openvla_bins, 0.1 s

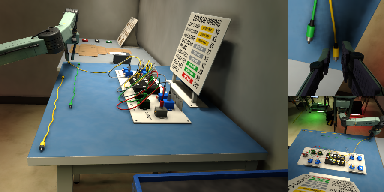R -434 -228 1656, -17 87 46, -88 8 -47, 19. Base. Camera 397, 9 -94 -32

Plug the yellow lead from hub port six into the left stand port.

127 133 129 128 128 128 41 128 128 128
